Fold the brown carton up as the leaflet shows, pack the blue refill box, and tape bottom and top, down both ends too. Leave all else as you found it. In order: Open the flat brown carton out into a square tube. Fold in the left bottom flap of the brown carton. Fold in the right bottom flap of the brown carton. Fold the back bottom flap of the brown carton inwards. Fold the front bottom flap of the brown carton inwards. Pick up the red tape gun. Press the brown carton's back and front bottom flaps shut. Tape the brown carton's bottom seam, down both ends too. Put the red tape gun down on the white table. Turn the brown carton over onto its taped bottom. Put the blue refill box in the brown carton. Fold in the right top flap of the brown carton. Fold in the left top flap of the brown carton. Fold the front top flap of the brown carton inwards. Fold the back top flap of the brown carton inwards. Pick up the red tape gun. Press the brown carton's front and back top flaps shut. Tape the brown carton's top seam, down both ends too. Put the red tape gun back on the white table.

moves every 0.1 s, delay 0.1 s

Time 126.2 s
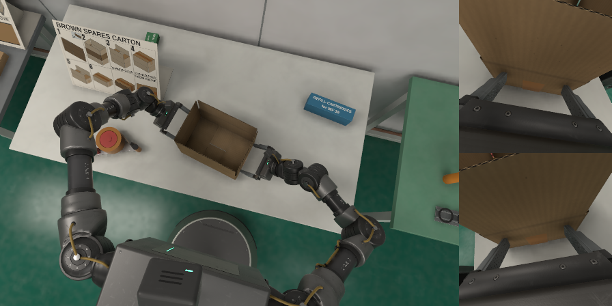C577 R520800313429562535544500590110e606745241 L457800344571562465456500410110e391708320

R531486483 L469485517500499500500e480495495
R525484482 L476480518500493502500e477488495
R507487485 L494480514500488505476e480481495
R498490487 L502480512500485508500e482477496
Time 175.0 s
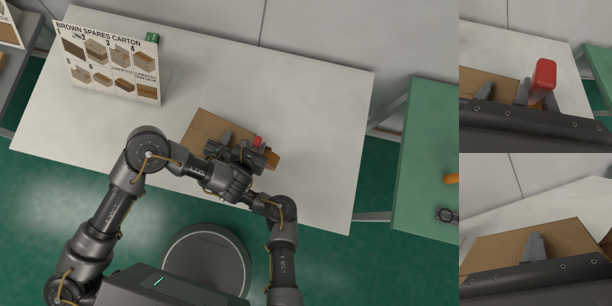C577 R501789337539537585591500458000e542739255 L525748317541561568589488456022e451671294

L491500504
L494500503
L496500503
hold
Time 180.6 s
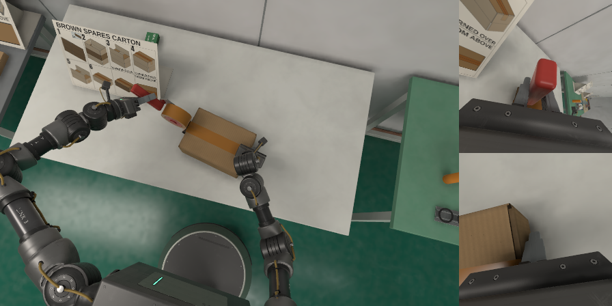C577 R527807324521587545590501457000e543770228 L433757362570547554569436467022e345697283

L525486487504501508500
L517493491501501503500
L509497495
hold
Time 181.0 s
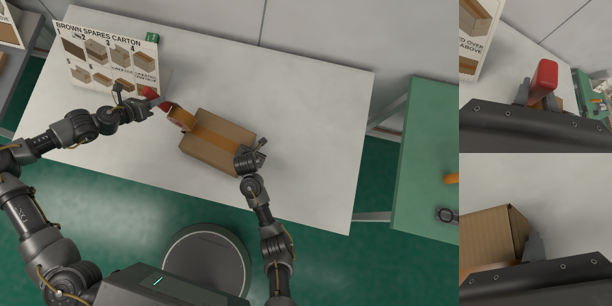C577 R527807324521587544590501457000e543770228 L440753359562552558578449463023e348693286

hold
R503492497 L494497502
R507480493 L485493507
R513466487 L479481510499500499500
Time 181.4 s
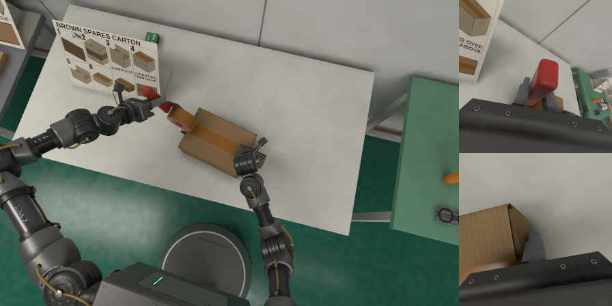C577 R528805323521587545590500457000e545770227 L439753359563553557577447463023e346693284

R517459481 L480471508501500501500
R520456478 L488466505
R519459476 L496469502
R506476466502499500500e517509482 L500471500
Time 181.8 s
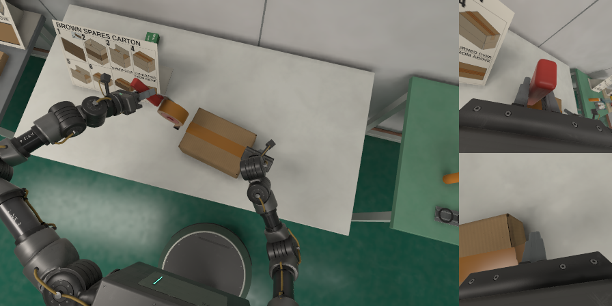C577 R535787315522586545590500457000e550771224 L432740362563553557577448463022e343689281

R492496455505499501500e523515468 L500472500e499486497
R483507446506498502500e526516459 L500471499
R482505445505498502500 L501469498
R482499445499500500500 L501470498
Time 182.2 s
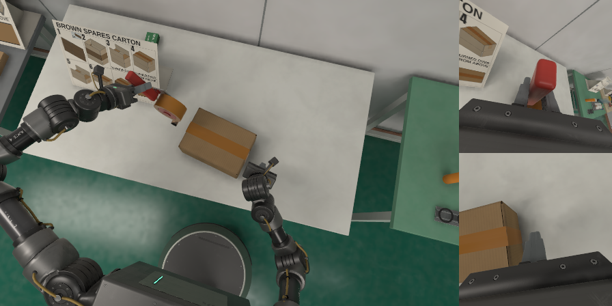C577 R531786298519584552591505459000e560777210 L432731362563553557577448463022e343683280

R484494448493502498500 L501473500
R489494468 L500484501
R495498487496501500500
R500500498498501500500 L500499499
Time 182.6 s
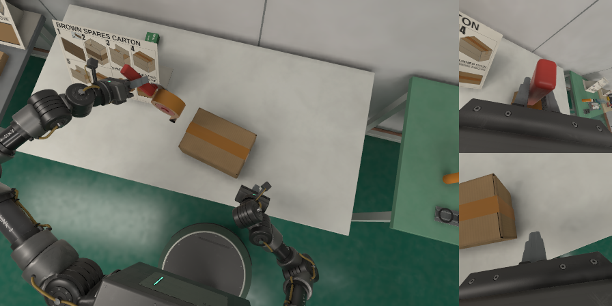C577 R526785281521586547590501457000e563777208 L432722362563553557577448463022e343680280

hold
hold
R500500499
hold
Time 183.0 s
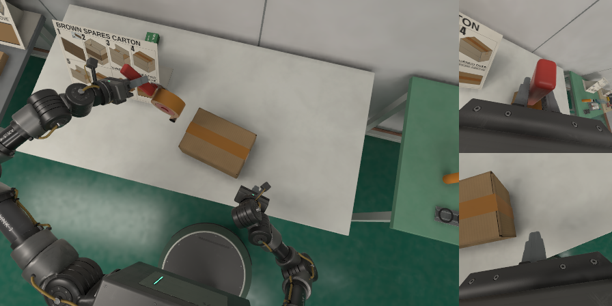C577 R526785281521586546590501457000e562777209 L432722362563553557577449463022e343680280

L500499498
hold
hold
hold
L500498499 B501500498
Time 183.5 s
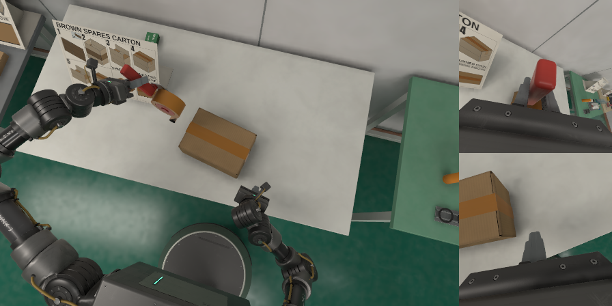C577 R526785281521586546590501457000e562777208 L432722362563553557577449463022e343681280

B505500491
B511500480
L503499501 B518499468
B524499455
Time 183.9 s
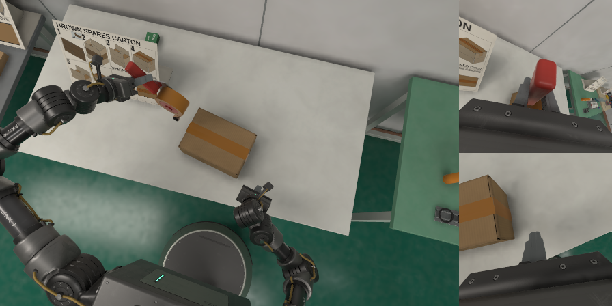C577 R534784282524586545587501451000e565777208 L444722368566553553575448458022e349680289

R503501501 B530498445
L503500500 B535498436
R502501499 L503499499 B539497429
B543496423
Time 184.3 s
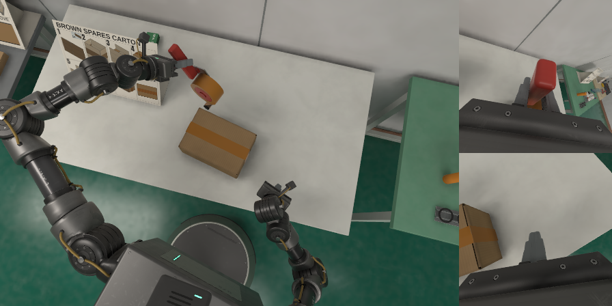C577 R554784282531586540579501439000e574777204 L479722381573553543568448447022e375680320

B545496419
B547496418
L501498498 B549495415
R500499498 B549495415
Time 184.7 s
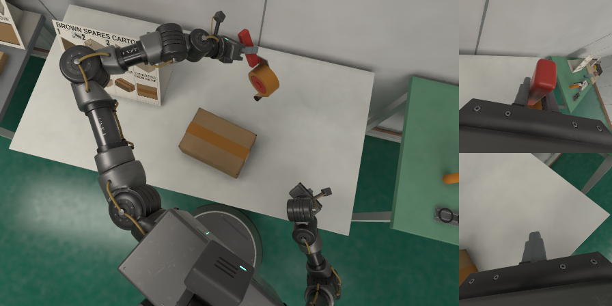C577 R589785275540586531560501420000e586777195 L544722390582553521551448431022e420680355

B548495418
B545496424
B543496428
R499499499 B539496436
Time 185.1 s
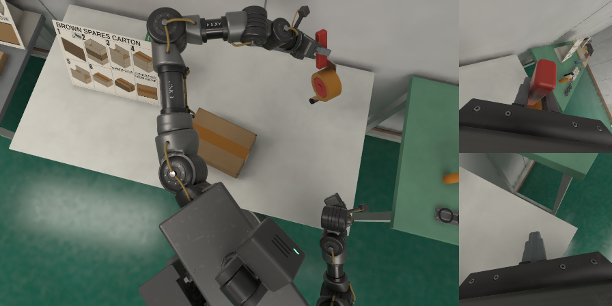C577 R613785263545586522543501409000e595777184 L592723386585553505537448422022e470680378

B536497442
L498498499 B530497451
R499499500 B525498460
L496497499 B519498470
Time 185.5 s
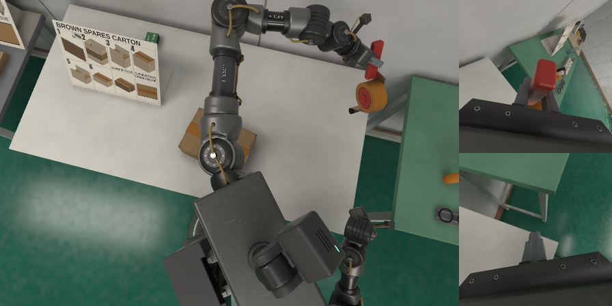C577 R631785250548586514527501404000e599777176 L631722374584553490523449417022e507680387

B512498482
L495497500 B505499491
R497498501 L495497501
hold
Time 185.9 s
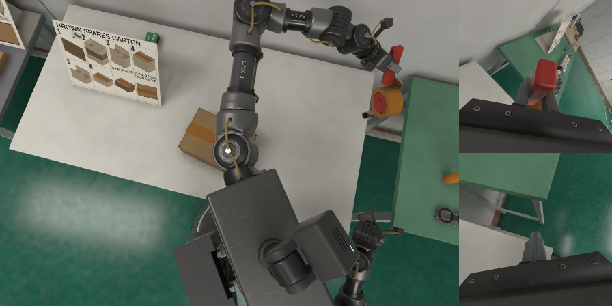C577 R633785249549586513525501403000e601777175 L635722373584553489521449417022e514681389

hold
R501501499
hold
hold
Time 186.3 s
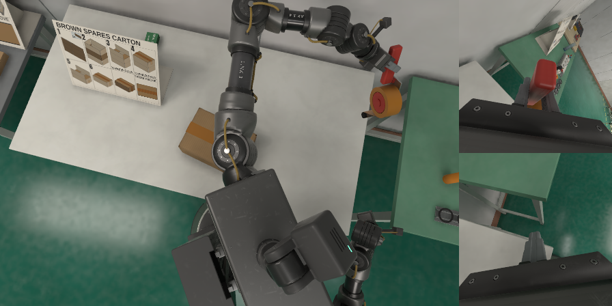C577 R633785249549586513525501403000e601777175 L635722373584553488521449417022e514681389

hold
hold
hold
hold
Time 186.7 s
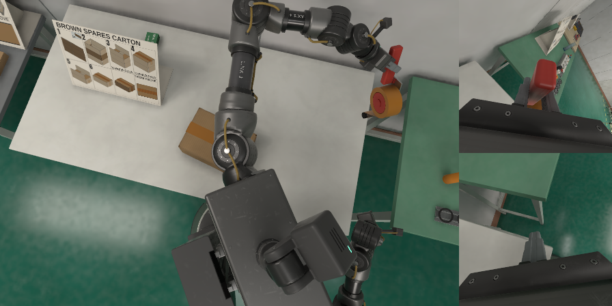C577 R633785249549586513524501403000e601777174 L635722373584553488521448417022e514681389

L505504501493503494500 B500500500
L509509504488505489500
L507512513487504485500
L504508521489503483500
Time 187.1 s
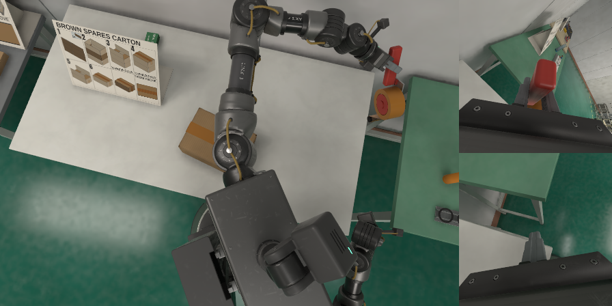C577 R633785249549586513524501403000e601777174 L638726376590537477508435424022e513688389

L499505526490502482500
L497502528491500481500
L495501527492499481500
L495499525493499480500
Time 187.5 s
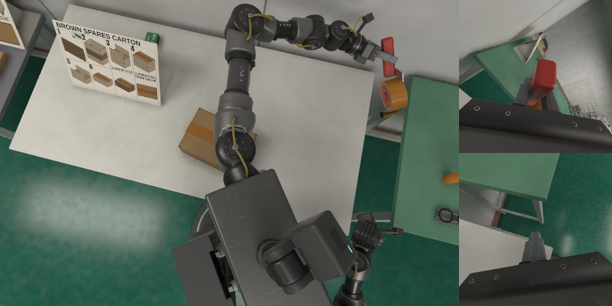C577 R633785249549586513524501403000e601777174 L637727387596510474489427432022e511699390

L495498522493499480500
L494498519493498480500
L493497516492498480500
L491497514492498480500
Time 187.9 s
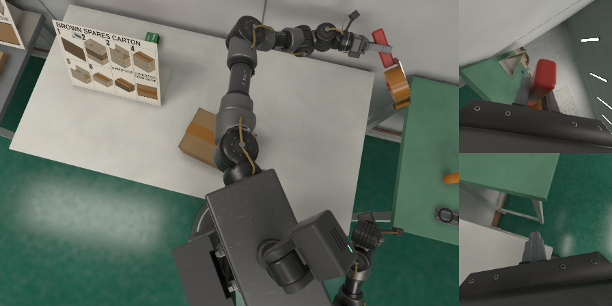C577 R633785249549586513524501403000e601777174 L635727394596484476472427438022e514711388

L490498513492498481500
L488499512491497481500
L486500511491497481500
L484500511490496480500
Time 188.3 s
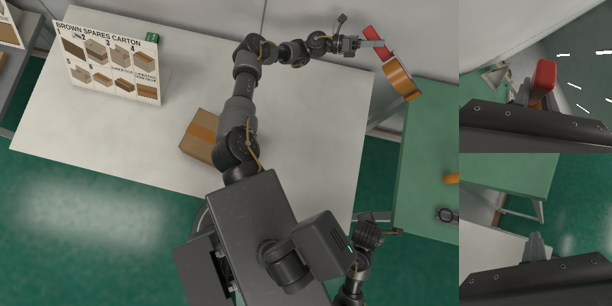C577 R633785249549586513524501403000e601777174 L629728400587454483453431445022e520727383

L483500511490496481500
L482502511490496481500e521547469
L480503511491495481500e521547465
L478504512490494481500e523544461
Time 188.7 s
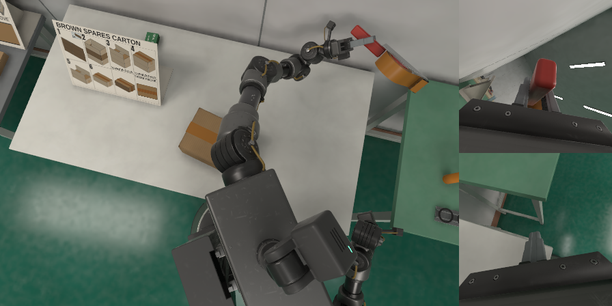C577 R633785249549586513524501403000e601777174 L622729404575435492440437450022e528746371

L477504512489493481500e526538460
L476504512489493481500e527531460
L476505512489493481500e527525463
L475505513489493481500e527517467
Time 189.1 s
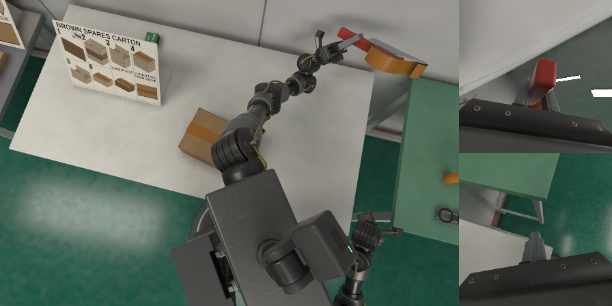C577 R633785249549586513524501403000e601777174 L611732409556418507430448451022e538759356

L476505512489493481500e525511471
L476505512489493482500
L475505511489493481500
L475504511490493481500
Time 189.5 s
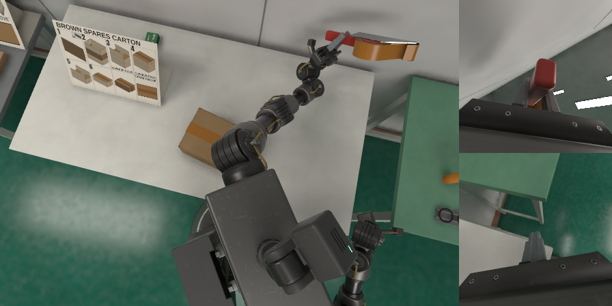C577 R633785249549586513524501403000e601777174 L600736413533409524423459450022e547763346

L475504511490493481500
L475504511490493482500
L476505510490493482500
L476505509491493482500
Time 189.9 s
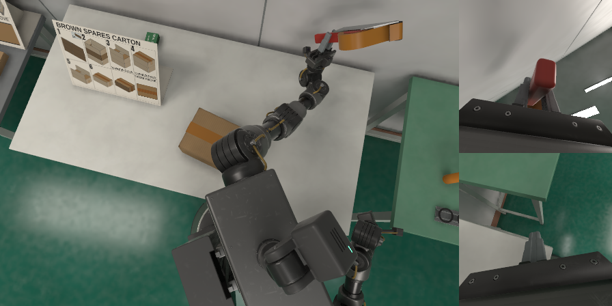C577 R633785249549586513524501403000e601777174 L590740417507408538420472447022e553763339

L476505509491493481500
L475505509491493481500
L475505509491493482500
L476507509491493482500
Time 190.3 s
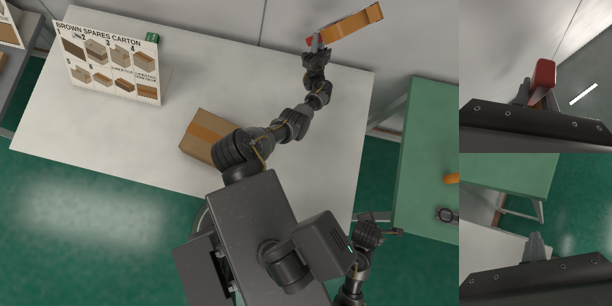C577 R633785249549586513524501403000e601777174 L579744421481415548420485442022e560760336

L476507508492493482500
L476508508492493482500
L476509508492493482500
L476509507492492482500
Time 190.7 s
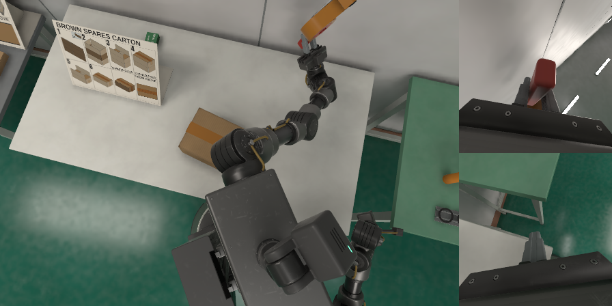C577 R633785249549586513524501403000e601777174 L569750423456429554424498435022e566755334

L476510507492492482500
L477511507492493483500
L477511507492493483500
L476512506492493483500
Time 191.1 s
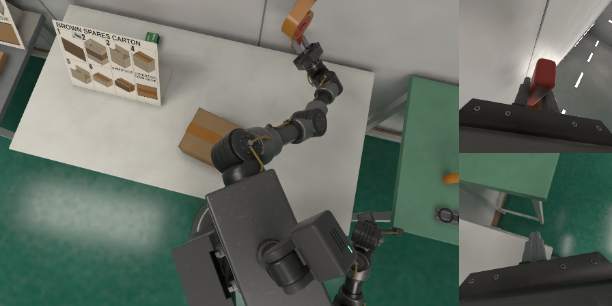C577 R633785249549586513524501403000e601777174 L559756426434449556432507427022e571750334

L476513506492492483500
L476514506492492483500
L476514506492492483500
L476516505492493484500
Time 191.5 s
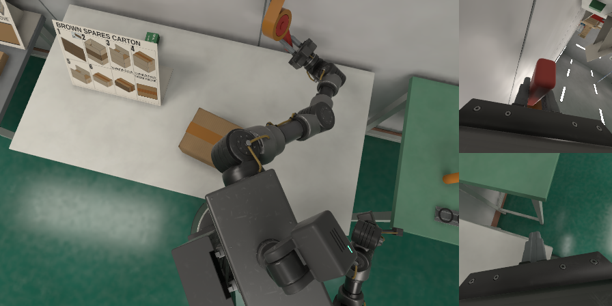C577 R633785249549586513524501403000e601777174 L549763428419475552443514419022e575743337

L475516504492492484500
L475517504492492485500
L475517504491492485500
L475518503491492485500
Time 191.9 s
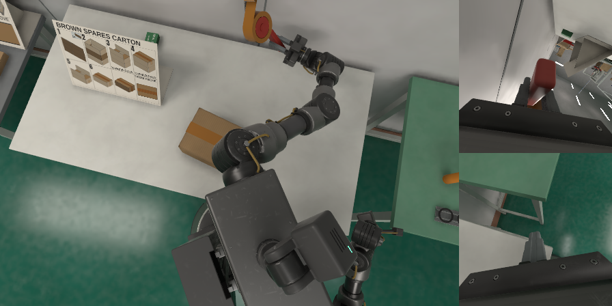C577 R633785249549586513524501403000e601777174 L539772430410502544456516412022e576736341

L475516503492492485500
L474516502492491485500
L474516503492491485500
L474516503491491485500
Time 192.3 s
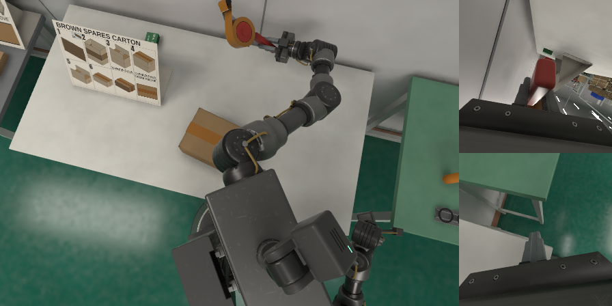C577 R633785249549586513524501403000e601777174 L529779431410529532472515405022e574729350

L475517503491492486500
L475516503492492486500
L476515503492493485500
L476515503493493484500
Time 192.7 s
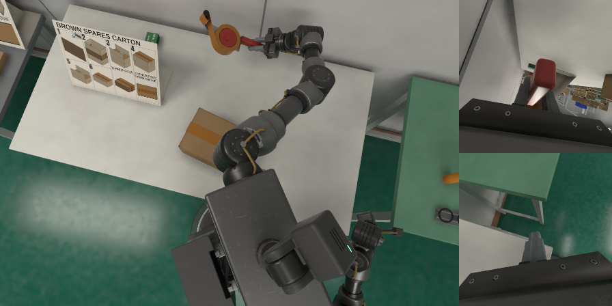C577 R633785249549586513524501403000e601777174 L518787432417553517485508401022e568723360

L477515503493493484500
L478515503493493484500
L481514503494494484500
L484513502495495485500
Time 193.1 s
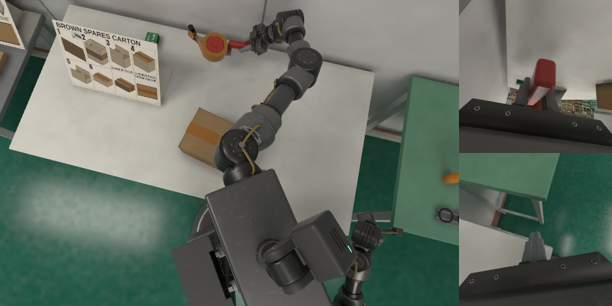C577 R633785249549586513525501403000e601777174 L509795434435576503497501400022e556717372

L490507501497497491500
hold
hold
hold
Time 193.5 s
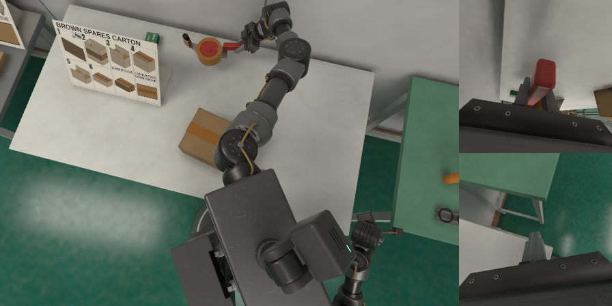C577 R633785249549586513524501403000e601777174 L507797434440580500498499400022e552715375

L500498499500500503500
L499500499
L499511499
L499522499
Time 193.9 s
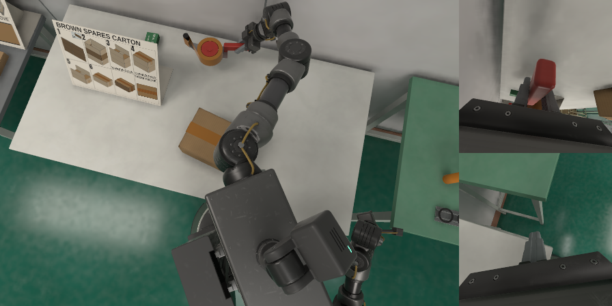C577 R633785249549586513524501403000e601777174 L507798434439579500499499400022e551716375

L500528499
L500528499
L500524499
L500519499
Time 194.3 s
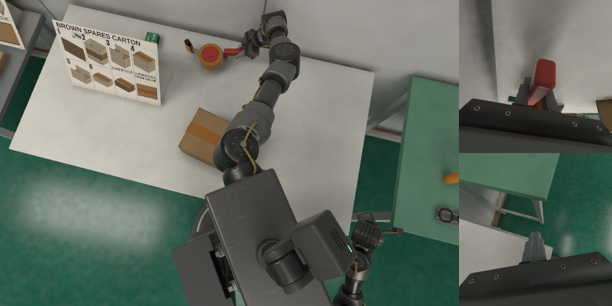C577 R633785249549586513525501403000e601777174 L507812434439579500499499400022e543724377

L500514499
L499510499
L500504499
L500501499501500500540
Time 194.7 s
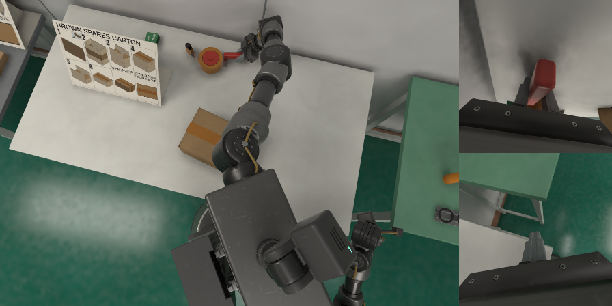C577 R633785249549586513524501403000e601777174 L507815434438579501499500400022e539727377

L501500499500500499540
L500501499500500500540
L500501500500500500540
L500500500500500500529
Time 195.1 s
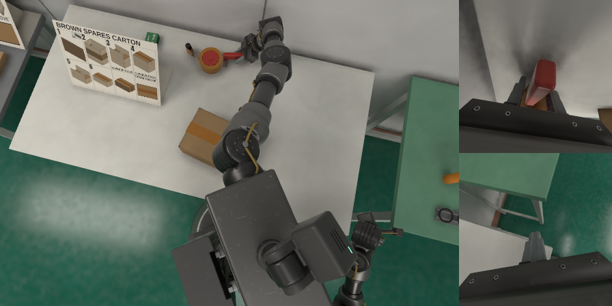C577 R633785249549586513524501403000e601777174 L507816434439579501498500400051e540727377

hold
hold
hold
hold
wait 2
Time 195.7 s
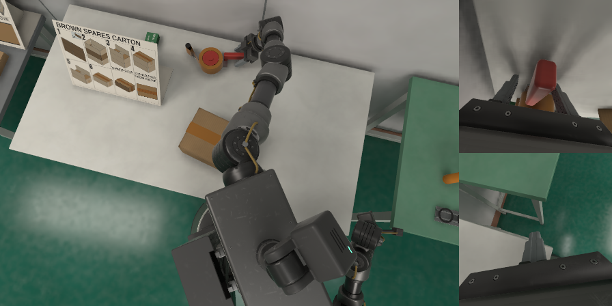C577 R633785249549586513524501403000e601777174 L507816434438579501498500400066e539727377

R500500500500500500540 L507487499
R500500500500500500540 L514475499
R500500499500500500540 L518465499
R501500499500500500540 L517461499
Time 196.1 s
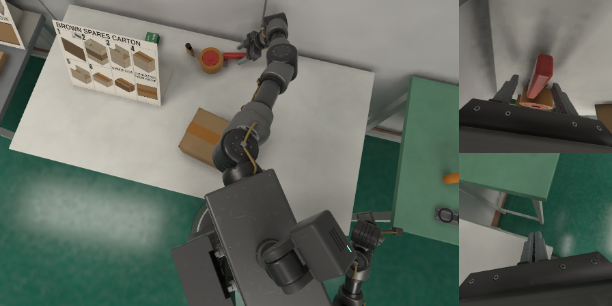C577 R633785249549586513524501403016e601777174 L512807434439579501498500400066e547721376

R500500499500500500540 L515457499
R500500500500500500540 L512455499
R499500500500500500540 L502455497
R500499500500500500540 L490457494500499501540
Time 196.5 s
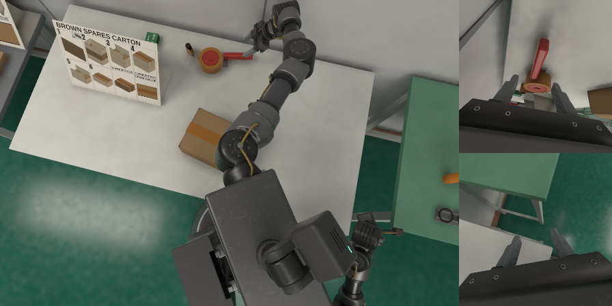C577 R633785249549586513524501403074e601777174 L516789434439579501498500400066e557710373

R500499500500500500536 L483458493500499501540
L482457493500500500540
L483457493500500500528
L484460493
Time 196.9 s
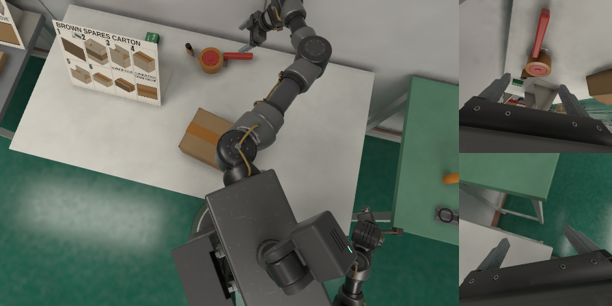C577 R633785249549586513524500403110e601777175 L508769431439579501499501400106e563702369

L490475496
L496491498
L499499500
R500500500
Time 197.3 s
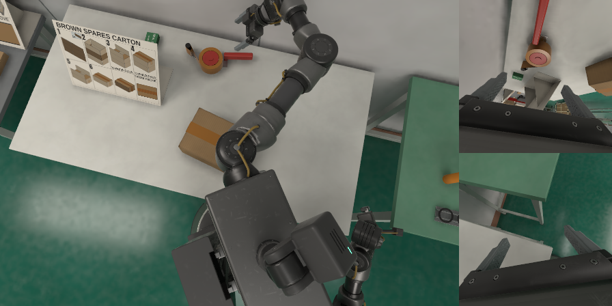C577 R633785249549586513524501403110e601777175 L507765430439579501499500400109e565700369

hold
hold
hold
hold
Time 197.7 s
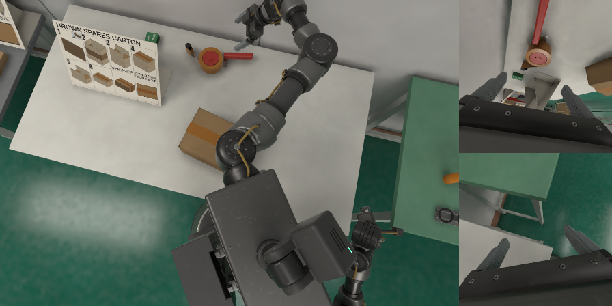C577 R633785248549586513524501403110e601777175 L507765430438579501499500400109e564699369

hold
hold
L500500500
hold
hold
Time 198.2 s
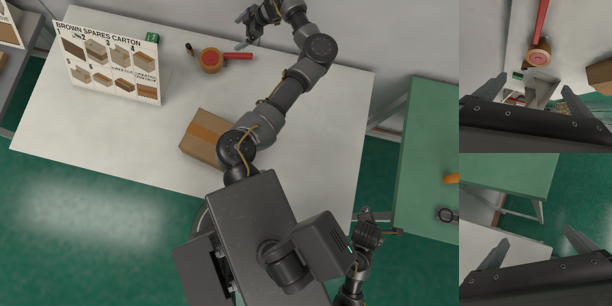C577 R633785248549586513524501403110e601777175 L507765430438579501499500400109e564700369

hold
L500500500
hold
L500500500
